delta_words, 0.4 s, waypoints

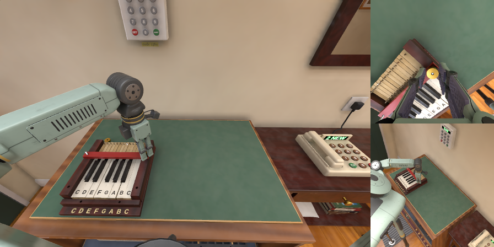R -152 410 340, 1 100 0, 69 0 -72, 31. Base. Camera 517, 0 64 77, 100 0 0

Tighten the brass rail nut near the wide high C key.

R near 1 ccw 50 B500500500
